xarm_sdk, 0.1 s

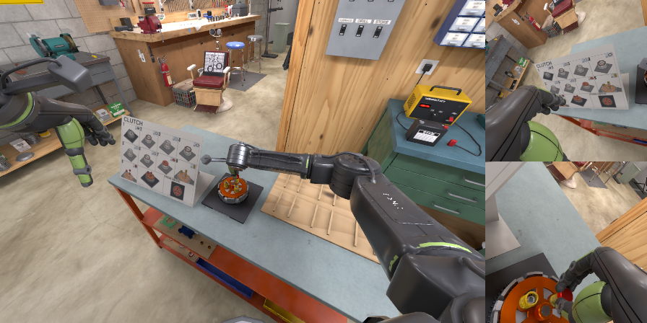R 609 -100 112, 1 1 -100, 98 -20 1, 10, tips 14 37 123, 23 56 125, 5 67 125, -9 40 58, -21 40 53. L 424 194 426, 0 -1 -100, -100 0 0, 96, tips 15 12 123, 21 -106 124, 4 -106 125, -13 -107 122, -28 -104 102. Base. Camera 106 -17 657, 72 -17 -67, -22 -97 0
right.set_servo_cartesian([609.3, -100.0, 112.4, 179.5, -0.6, 78.7])
right.set_gripper_position(85)
right.move_thumb(14.2, 37.0, 123.1)
right.move_index(23.0, 56.5, 124.5)
right.move_middle(5.4, 66.6, 125.3)
right.move_ring(-9.5, 40.2, 58.3)
right.move_little(-21.4, 40.4, 53.2)
left.set_servo_cartesian([424.4, 194.4, 426.4, 179.8, -0.3, -90.0])
left.set_gripper_position(850)
left.move_thumb(15.0, 12.0, 123.1)
left.move_index(21.1, -105.6, 124.2)
left.move_middle(4.0, -106.2, 125.3)
left.move_ring(-12.6, -106.9, 121.5)
left.move_little(-28.2, -104.4, 102.2)
base.move(0.0, 0.0, 0.0)

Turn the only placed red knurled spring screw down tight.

right.set_servo_cartesian([609.0, -101.6, 112.1, 179.6, -0.5, 68.7])
right.set_gripper_position(3)
right.move_thumb(18.4, 64.3, 110.4)
right.move_index(21.2, 44.6, 118.8)
right.move_middle(5.2, 48.5, 117.3)
right.move_ring(-10.5, 41.2, 56.3)
right.move_little(-21.4, 41.4, 51.2)
left.set_servo_cartesian([424.2, 194.2, 426.3, 179.8, -0.3, -90.0])
base.move(0.0, -0.1, 0.0)
